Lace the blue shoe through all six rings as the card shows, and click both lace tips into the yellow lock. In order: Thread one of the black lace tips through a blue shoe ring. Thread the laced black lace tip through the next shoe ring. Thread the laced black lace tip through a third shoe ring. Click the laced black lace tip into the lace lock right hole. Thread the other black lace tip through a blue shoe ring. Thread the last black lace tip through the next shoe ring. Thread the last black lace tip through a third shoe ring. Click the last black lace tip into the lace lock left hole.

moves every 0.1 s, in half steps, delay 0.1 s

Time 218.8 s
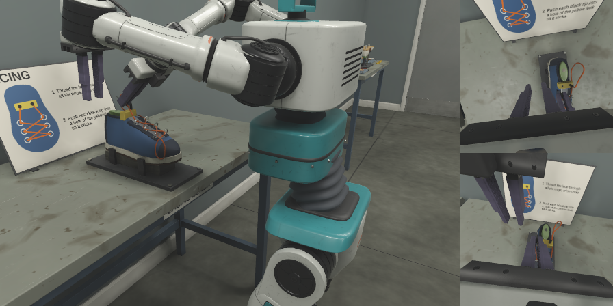C522 R423559497434568533549504587007e506492535 L406555485493600505552500585028e438503413

R451464492485480516500 L480514401e502510414
R448462492483478517500 L483514404e507512417
R444460490482476519500 L487514408
R442458492480476520500 L493512422
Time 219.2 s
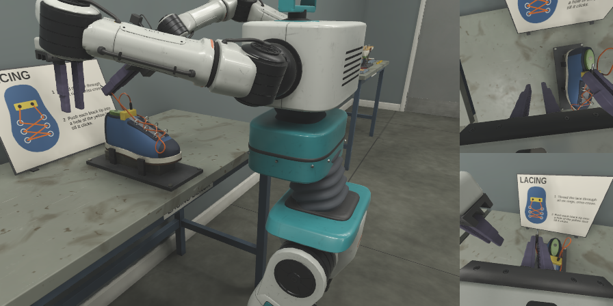C522 R412551495424563515534519592007e509493544 L401557464492600505553500585028e438506394

R441456493480476520500 L499510435
R440456491480474520500 L501508446
R441456490480474520500 L503508452
R445462492483478517500 L506508458
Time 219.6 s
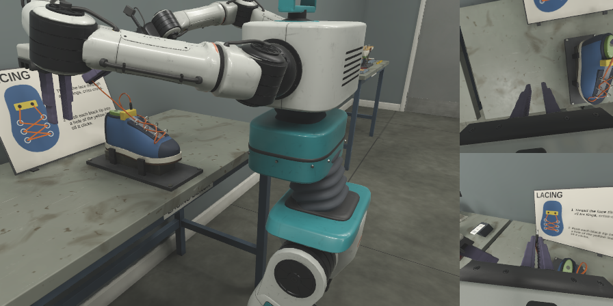C522 R400542493415552491513536592007e510499551 L401560449492600505553500585028e441509381

R452464494485482516500e497518505 L504506465
R466472495488486513500 L502504475
R479482497492492509500 L503502485
R490494498 L502500493
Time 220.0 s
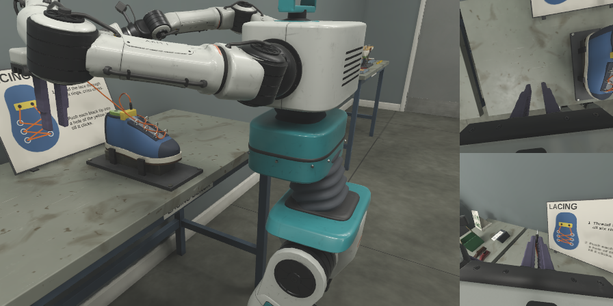C522 R390535491413541474495547588007e510503553 L402561441492600505553500585028e443511374

hold
R499500498 L500500500
hold
hold
R501502502499502498500
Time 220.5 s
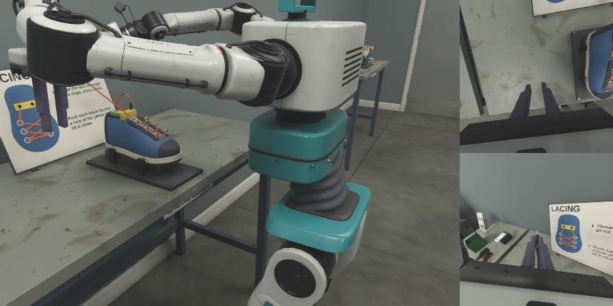C522 R389534491412539472494548587007e510504553 L402561440493600505553500585028e444511374

R504502502495506497500 L500500503
R507504502491514492500 L500498506
R513506502487522491500 L498498507
R518508503483530486500 L498498510
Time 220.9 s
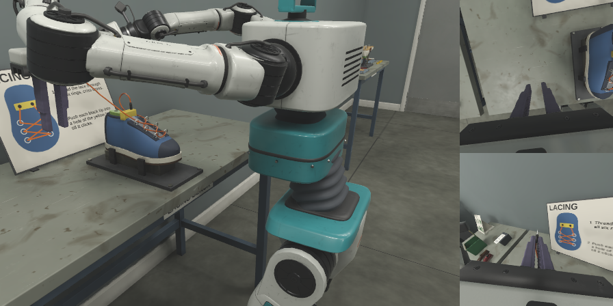C522 R390534491412541475500551586007e510504553 L402561441493600505553500585028e444511374

R524512506477538483500 L498498513
R526514506473544478500 L499496514
R528514508472546477500 L499496517
R528514508471548475500 L499496517
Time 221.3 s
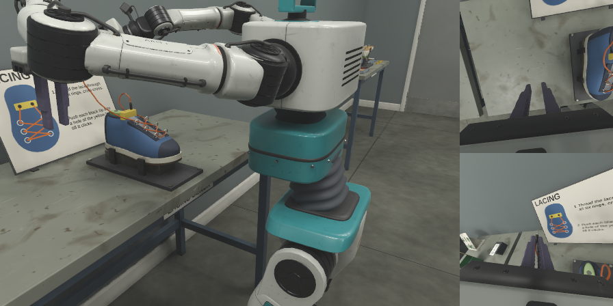C522 R394537493413549492529563572007e508503550 L401560443493600505553500585028e443510377

R529514509469550476500 L497498515
R531514508469550476500 L497496515
R531514508469548476500 L497496518
R529514509471548475500 L497496518
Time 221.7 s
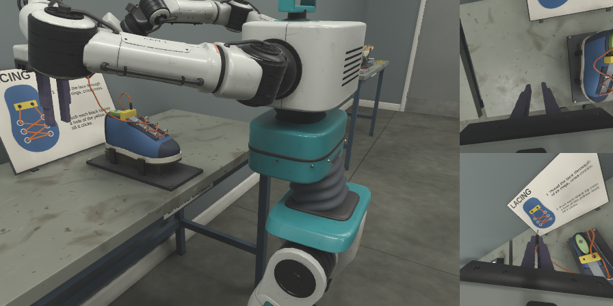C522 R401540494424565509562568540007e505500542 L401560447493600505552500585028e441510380

R528514508471548475500 L499498517e496492514
R529514506469550476500 L497496515e498488513
R531514508469550476500 L496496517
R529514509469548479500 L497496518
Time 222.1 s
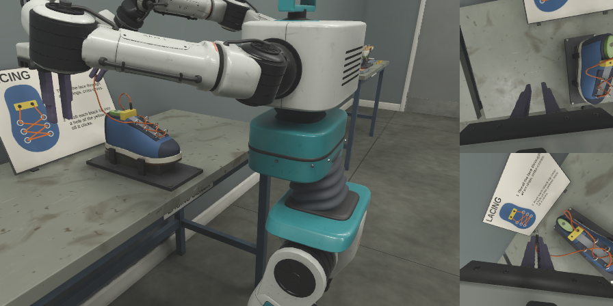C522 R407543496443580517581558498007e502500534 L400559451493600505552500585028e440508383

R526514509467548486500 L498496523
R525514507466548500500 L496494530
R521512509466546513500 L495492536
R515510508466542524500 L495490544
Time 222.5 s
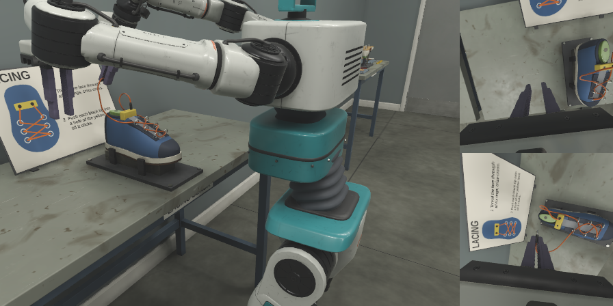C522 R413546498457589514577545455007e501501533 L399558455493600505553500585028e439507388

R512508508468542533500 L495490544
R511508506469542535500 L494490545
R511508504469540535500 L494490545
R511508506470540536500 L494490545
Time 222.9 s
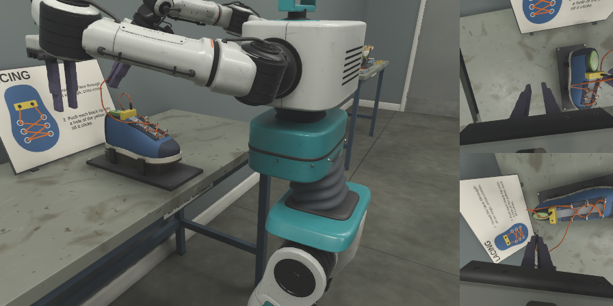C522 R416548500441580509548544424007e506505548 L398556465493600505552500585028e437505397

R511508506470542536500 L493490543
R510508505469542535500 L493490543
R510508505470542536500 L495492544
R511508506472540535500 L495492544
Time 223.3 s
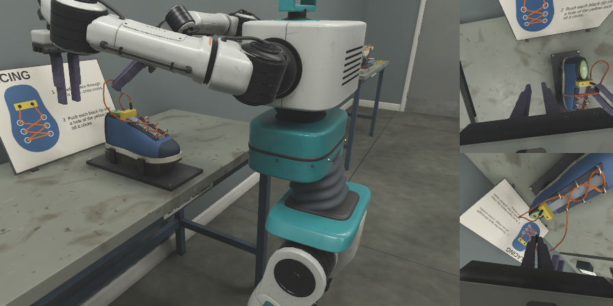C522 R419549501425564513511532406007e509510556 L397553475493600504552500585028e437504408

R511508506473538534500 L494490542
R510506505475534529500 L495492536
R505508503480528525500 L495494528e508490533
R504516502486520517500 L496496520
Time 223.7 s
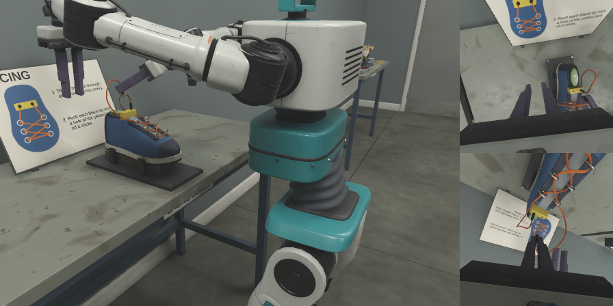C522 R421551502416548524478510403007e508518555 L396552484493600505553500585028e438503418

R504526502491514511500e492508488 L498496513
R503530500497508505500e494494490 L499498508
R500526500e496492493
R498516501e500494500 L500500500
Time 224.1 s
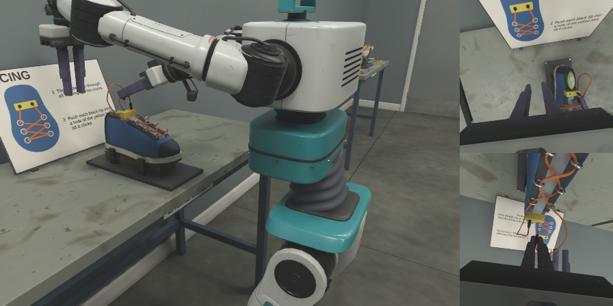C522 R422556503415542530467500406007e506521552 L395551487493600505552500585028e439502422

hold
R501502502
hold
hold
hold
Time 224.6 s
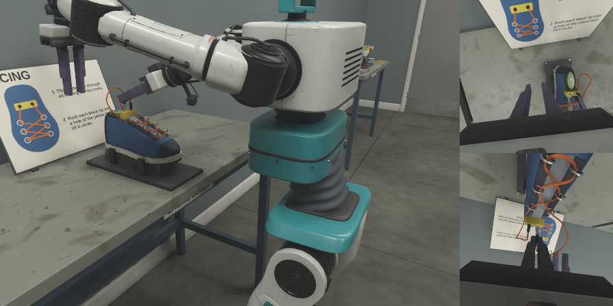C522 R422558503415542531467501406007e506520552 L395551487493600505553500585028e439502422

R500500500498500501500
hold
hold
R499504498500500497500
R497510500499500496500
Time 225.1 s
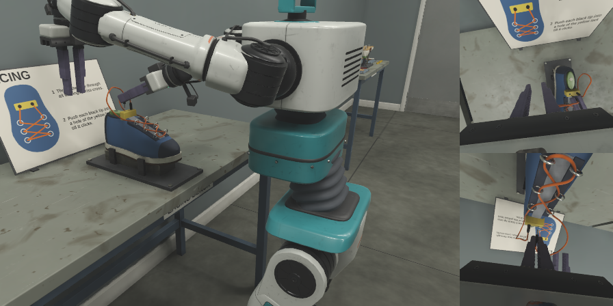C522 R422558503415542530467500406007e506521552 L395551487493600505553500585028e439502422

R497512500499500496500
R499512498499500496500
R500512497
R499510498
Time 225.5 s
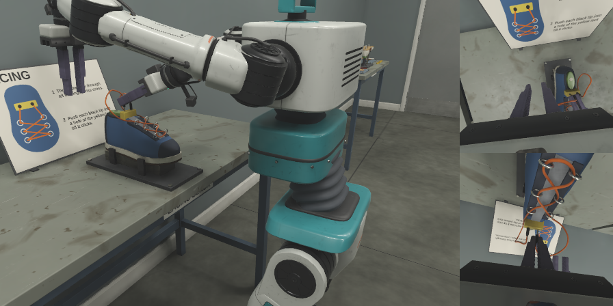C522 R421561503416545530466500406007e506521552 L395551487493600505553500585028e439502422

hold
hold
hold
R500508500
R500514500
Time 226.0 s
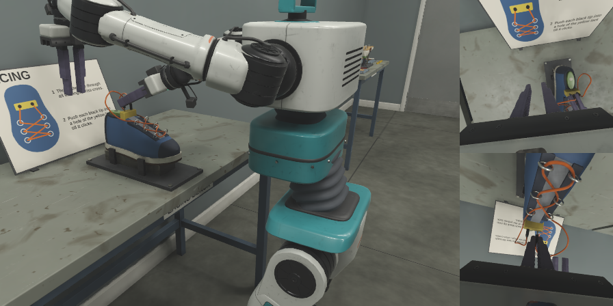C522 R421561503416545530466500406007e506522552 L395551487493600505553500585028e439502422

R500518500
R499518498
R499518498
R499520498
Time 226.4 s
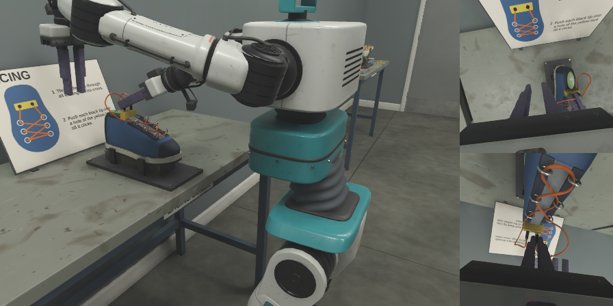C522 R421563503416544531466500406007e505523552 L395551487492600505553500585028e439502422

R499520498
R499522498
hold
hold
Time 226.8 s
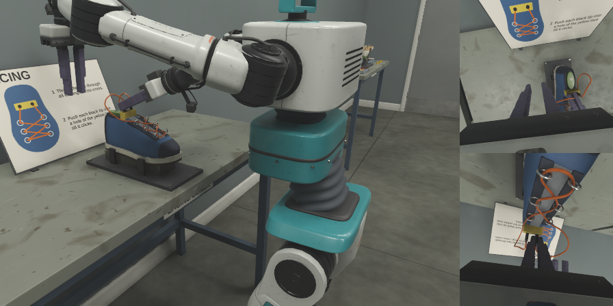C522 R421564503416544531466500406007e505524552 L395551487492600505553500585028e439502422

R499510498
R499506498
R499500498
R499496498
hold
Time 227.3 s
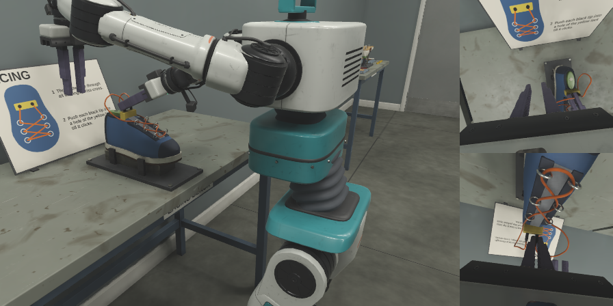C522 R421564503416545530466500406007e505524552 L395551487493600505553500585028e439502422

hold
R500498500
R500500500498500501510
R500500500498500501505
hold
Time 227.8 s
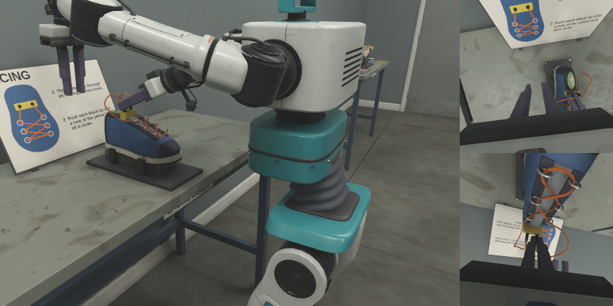C522 R421564503416546530466500406007e506524552 L395551487493600505553500585028e439502422

hold
hold
hold
R502500499
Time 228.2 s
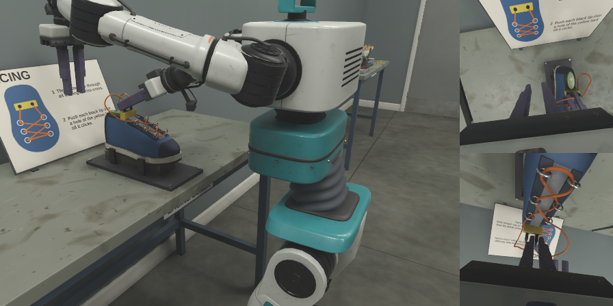C522 R421564503416545530466500406012e506524552 L395551487493600505553500585028e439502422

R507498496
R516492494
R527484495
R538476499500500500528e507468508
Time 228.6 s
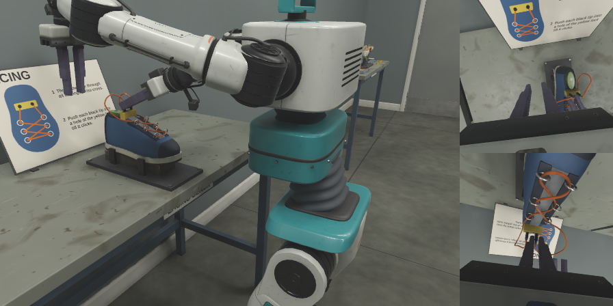C522 R424562502416545530467500406012e506523552 L395551487493600505553500585028e439502422

R547468515e518458524
R552460532e530470540
R547462536e531480539
R540470534e530482535
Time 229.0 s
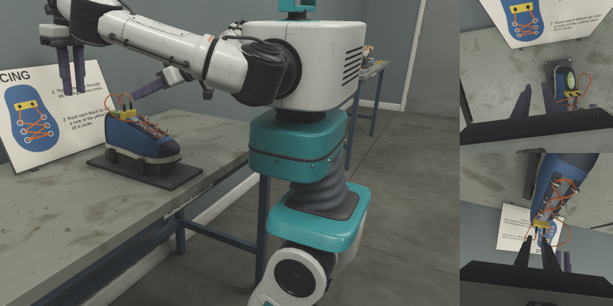C522 R434555506416545529467499406035e509517557 L395551487493600505553500585028e439502422

R525478523
R515488514
R507494508
R503496503
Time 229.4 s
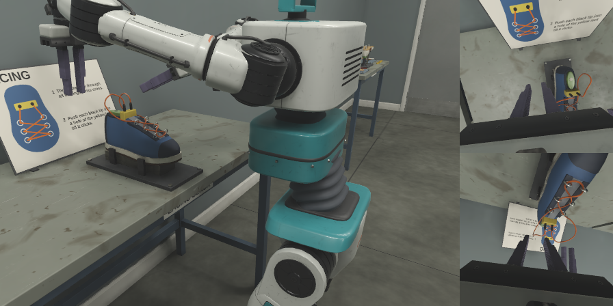C522 R439551510416545529467500406040e514514563 L395551487493600505553500585028e439502422

hold
R500500500
hold
hold
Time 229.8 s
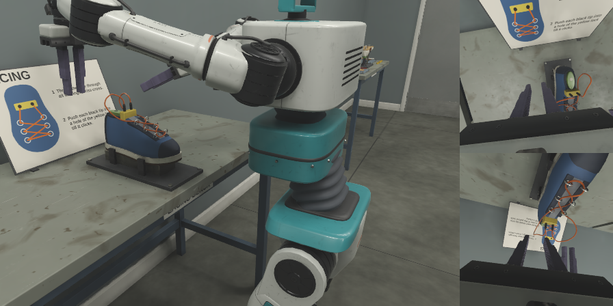C522 R439550511416545530467500406040e515514563 L395551487493600505553500585028e439502422

hold
hold
hold
hold
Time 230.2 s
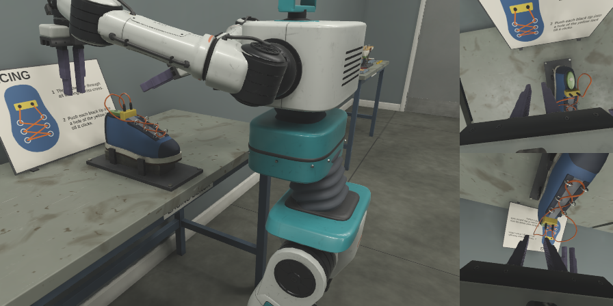C522 R439551511416545530467500406040e515514563 L395551487493600505553500585028e439502422

done
